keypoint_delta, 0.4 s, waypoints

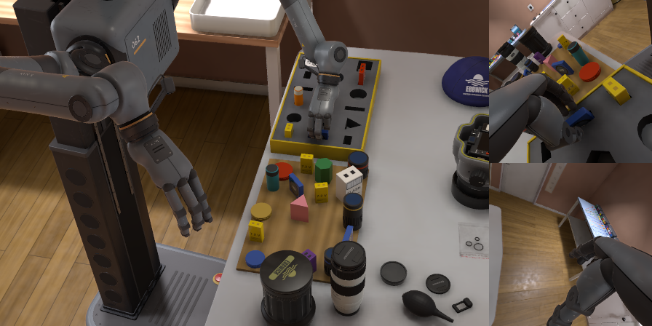R -175 917 884, -1 100 0, 64 1 -77, 96, tips 17 -13 122, 29 106 123, 6 107 125, -18 107 121. L 108 1443 1645, 0 100 -4, 30 4 95, 29, tips 17 -24 123, 26 -70 124, 6 -70 125, -13 -41 61. Base. Camera 1517, -5 69 72, 100 7 0

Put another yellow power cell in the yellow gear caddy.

R500500500 L491466472500500509498501500t500502500i500499500m500498500r500501505 B500500500
